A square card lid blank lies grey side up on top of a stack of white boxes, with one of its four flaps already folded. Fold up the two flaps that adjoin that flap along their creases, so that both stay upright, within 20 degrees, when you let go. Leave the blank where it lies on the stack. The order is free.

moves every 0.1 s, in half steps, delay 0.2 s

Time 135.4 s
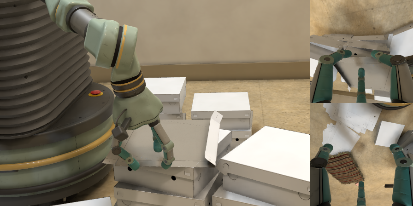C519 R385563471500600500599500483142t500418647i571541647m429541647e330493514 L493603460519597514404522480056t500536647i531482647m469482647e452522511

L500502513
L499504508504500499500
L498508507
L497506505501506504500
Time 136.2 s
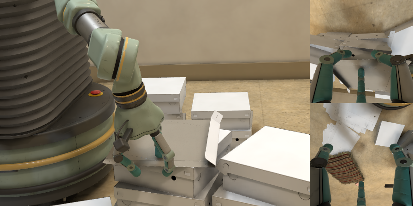C519 R385563471500600500599500483142t500418647i571541647m429541647e330493514 L493606462518597518403521485056t500536647i531482647m469482646e454521511

L495498510483520514500
L492498509480522517500
L493498511481526518500
L492498512483530520500
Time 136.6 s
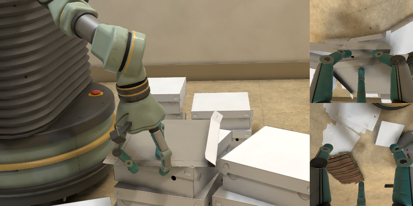C519 R385563471500600500599500483142t500418647i571541647m429541647e330493514 L492604463512599508401513494056t500536647i531482647m469482646e447526515

L490498513481534521500
L492498515480534520500m501500501
L492500515480534517500m502500501
L492502515486534514500
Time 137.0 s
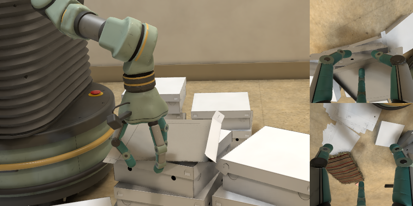C519 R385563471500600500599500483142t500418647i571541647m429541647e330493514 L491603464501600497401502511057t500536646i531482647m467482647e444529517

L492504512493534514500
L492504512498532513500t500501500m501499500
L492504509498528510500
L494504508498518507500
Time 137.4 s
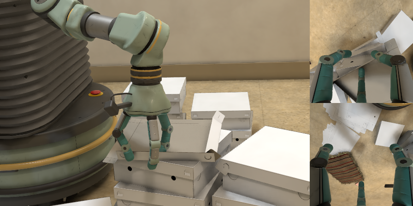C519 R385563471500600500599500483142t500418647i571541647m429541647e330493514 L490602465491599491405494532055t500535646i531482647m470483647e445530519

hold
hold
Lt500501501
Lm498499502
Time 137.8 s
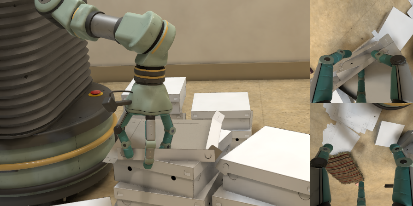C519 R385563471500600500599500483142t500418647i571541647m429541647e330493514 L489602466488599492408492539054t500536646i531482647m470482646e446530519

hold
Lt500501500m497498502
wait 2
Lm496498502
Le509508508
Le514512514
L497506503m496498501e518516519
